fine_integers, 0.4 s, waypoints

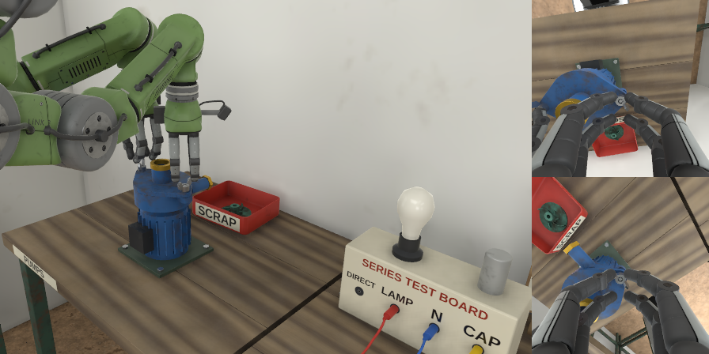R 441 -73 212, 0 0 -100, -64 -77 0, 10, tips 19 -13 147, 18 13 146, -18 13 147, -18 -13 147. L 448 71 213, 0 0 -100, 19 98 0, 10, tips 18 13 146, 18 -13 146, -18 -13 147, -18 13 146. Base. Camera -141 -732 576, 73 57 -39, 63 -78 4
44138,-7300,21197,-29526,10678,1,1013,1866,-1333,14667,1842,1281,14649,-1842,1260,14682,-1842,-1275,14689,44802,7068,21269,3009,31265,9,991,1833,1297,14612,1842,-1293,14602,-1842,-1307,14659,-1842,1326,14649,0,0,0

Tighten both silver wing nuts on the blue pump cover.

44120,-7243,19617,-31391,587,-7,756,1866,-1133,14667,1842,1081,14649,-1842,1060,14682,-1842,-1075,14689,44771,7140,19625,-7244,30569,23,857,1833,1097,14612,1842,-1194,14602,-1842,-1107,14659,-1842,1126,14649,-12,-8,2
